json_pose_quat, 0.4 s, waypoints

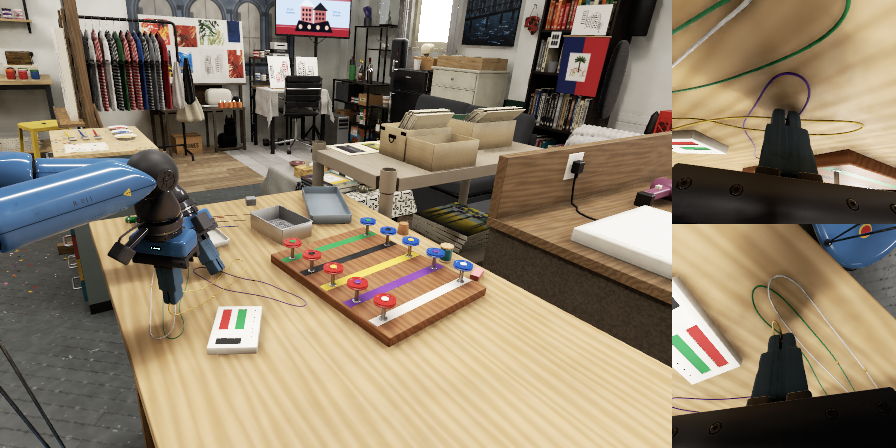R 415 87 56, 3 7 -100, -94 34 0, 1. L 475 253 18, 48 -32 -82, 56 83 0, 2. Base. Camera 558 -610 476, 18 90 -38, 98 -18 4
{"right": {"position": [0.415, 0.087, 0.056], "rotation": [0.033, -0.576, 0.816, 0.022], "gripper": 0.001}, "left": {"position": [0.475, 0.253, 0.018], "rotation": [0.291, 0.276, 0.912, -0.088], "gripper": 0.002}, "base": [0.000, 0.000, 0.000]}

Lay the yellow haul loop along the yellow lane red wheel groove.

{"right": {"position": [0.373, -0.001, 0.088], "rotation": [0.068, -0.574, 0.815, 0.049], "gripper": 0.003}, "left": {"position": [0.475, 0.253, 0.015], "rotation": [0.289, 0.276, 0.912, -0.088], "gripper": 0.006}}
